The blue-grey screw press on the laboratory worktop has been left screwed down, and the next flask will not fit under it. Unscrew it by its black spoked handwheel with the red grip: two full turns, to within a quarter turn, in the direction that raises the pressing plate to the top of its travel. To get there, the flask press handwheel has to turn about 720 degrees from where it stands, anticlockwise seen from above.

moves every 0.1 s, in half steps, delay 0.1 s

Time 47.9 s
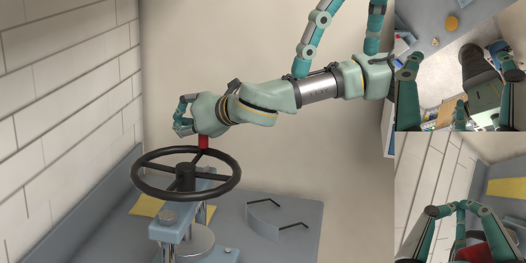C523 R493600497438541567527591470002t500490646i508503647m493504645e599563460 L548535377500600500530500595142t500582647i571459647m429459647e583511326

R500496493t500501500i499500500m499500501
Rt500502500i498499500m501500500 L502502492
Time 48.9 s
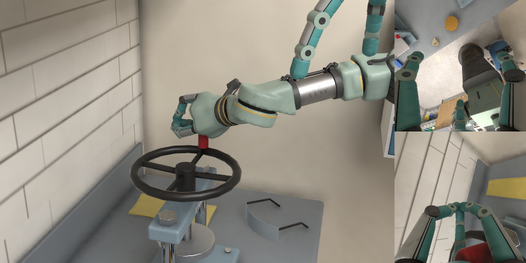C523 R493600497438540567527591470000t500494644i505503646m494503644e599563460 L548535377500600500530500595142t500582647i571459647m429459647e582511326

R514474487t500499500i497498499m499500500
R521446484i497499499
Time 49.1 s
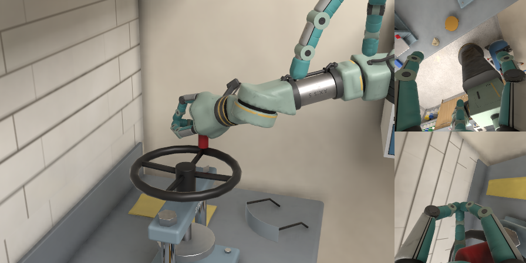C523 R493599496438540567527591470000t500493645i505503646m493503645e600562460 L548535377500600500530500595142t500582647i571459647m429459647e582511326

R521416484
R518394485t500496501i501501500m498502501
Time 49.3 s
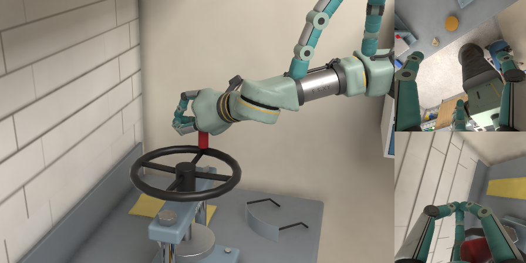C523 R494595495438540567527592470000t500491645i505504647m492504645e602558461 L548535377500600500530500595142t500582647i571459647m429459647e583511326

R516386484t500471508i525514507m476515508
R520386481t500445507i555532505m448531506
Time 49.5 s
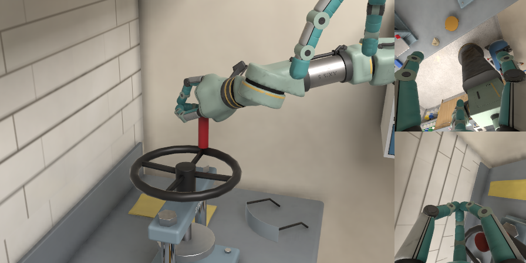C523 R496585494438540567527592470004t500488646i507504647m490505646e603553460 L548535377500600500530500595142t500582647i571459647m429459647e583511325

R528390475t500435499i562535498m442534499
R540404467t500455493
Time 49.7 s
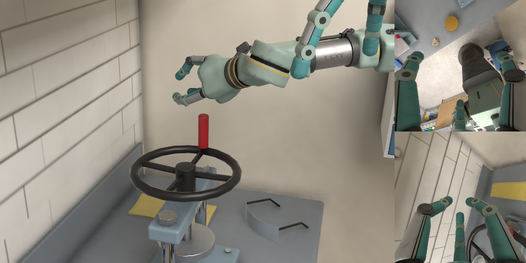C523 R497575493438540567527592470081t500450654i541524655m458524654e605547459 L548535377500600500530500595142t500582647i571459647m429459647e582511325

R553424459t500478493e536444498
R558448455i507504497 L505500496
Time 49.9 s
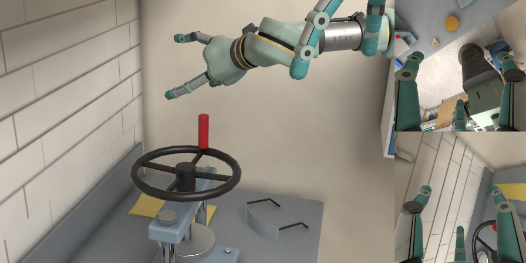C523 R501567490438540567527591470141t500421648i568539649m432539648e609542460 L548535377500600500530500595142t500582647i571459647m429459647e582511326

R554466457
R540480467t500501500i500500499m500500499
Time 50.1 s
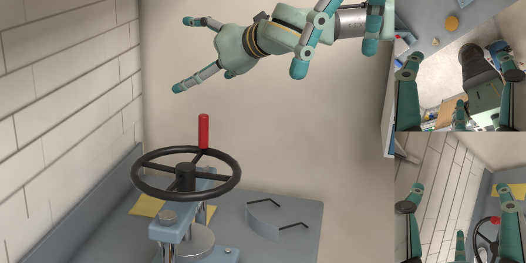C523 R506563486438540567527592470142t500417646i572541647m429541647e613538460 L548535377500600500530500595142t500582647i571459647m429459647e582511326

R523490481t500501500
hold
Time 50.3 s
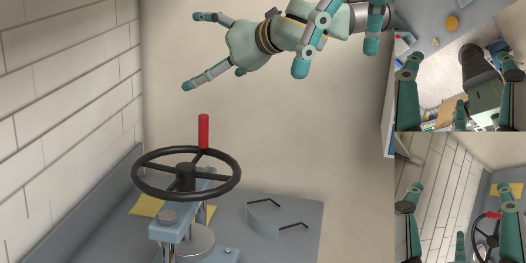C523 R510561484438540567527592470142t500418646i571541647m429541647e615536460 L548535377500600500530500595142t500582647i571459647m429459647e582511326

hold
hold
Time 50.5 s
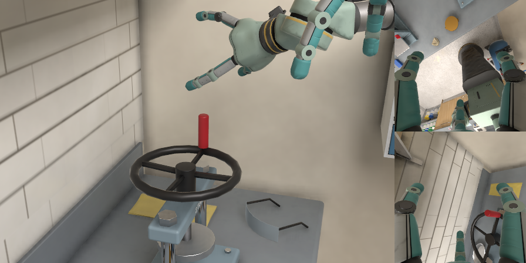C523 R510561483438540567527592470142t500418646i571541647m429540646e615536460 L548535377500600500530500595142t500582647i571459647m429459647e582511326

hold
hold
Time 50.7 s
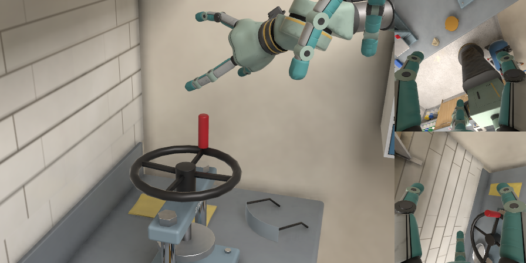C523 R510561483438540567527591470142t500418646i571541647m429541646e615536460 L547535377500600500530500595142t500582647i571459647m429459647e582511326

hold
R504496498
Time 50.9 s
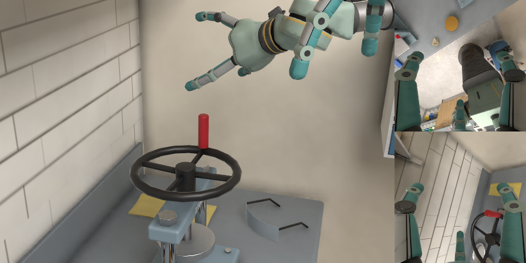C523 R510561483438540567527591470142t500418646i571541647m429541646e615536460 L548535377500600500530500595142t500582647i571459647m429459647e582511326

hold
R503496499
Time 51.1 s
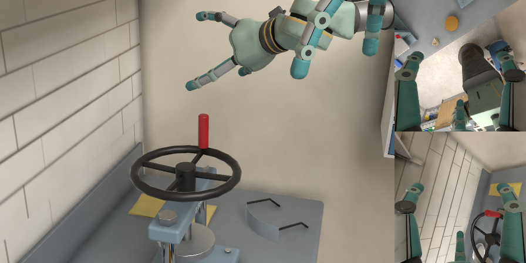C523 R510561483438540567527591470142t500418646i571541647m429541646e615536461 L548535377500600500530500595142t500582647i571459647m429459647e582511326

hold
hold
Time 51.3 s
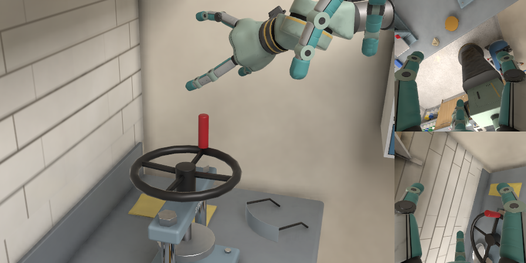C523 R510561484438540567527591470142t500418646i571541647m429541646e615536461 L548535377500600500530500595142t500582647i571459647m429459647e582511326

hold
hold
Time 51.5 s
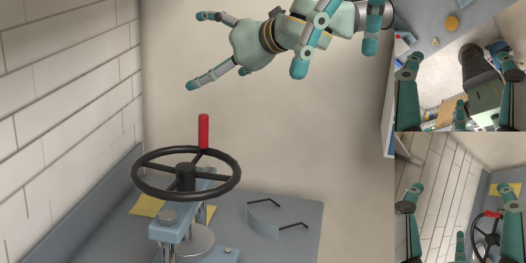C523 R510561484438540567527591470142t500418646i571541647m429541646e615536461 L548535377500600500530500595142t500582647i571459647m429459647e582511326

hold
hold
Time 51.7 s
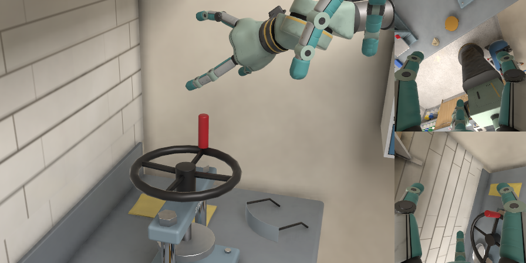C523 R510561484438540567527591470142t500418646i571541647m429541646e616536461 L548535377500600500530500595142t500582647i571459647m429459647e582511326

hold
hold
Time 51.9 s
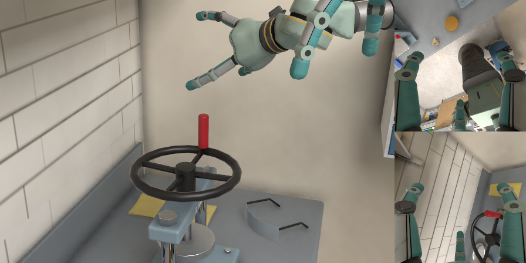C523 R510561484438540567527591470142t500418646i571541647m429541646e616536461 L548535377500600500530500595142t500582647i571459647m429459647e582511326

hold
hold
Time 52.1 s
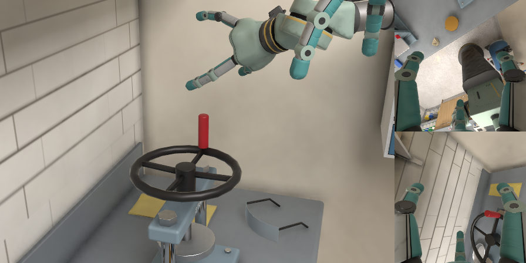C523 R510561484438540567527591470142t500418646i571541647m429541646e616536461 L548535377500600500530500595142t500582647i571459647m429459647e582511326

done
